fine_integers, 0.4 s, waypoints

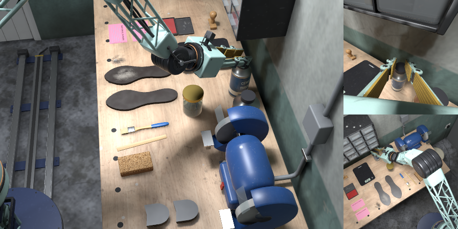R 1037 177 189, 79 39 -48, 44 -90 1, 34. Camera 662 -812 1189, 8 61 -79, 99 -14 -1
103746,17681,18886,-24536,-5780,-14608,3372

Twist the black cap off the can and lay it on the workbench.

104147,17398,17609,-22468,-9153,-13174,3368
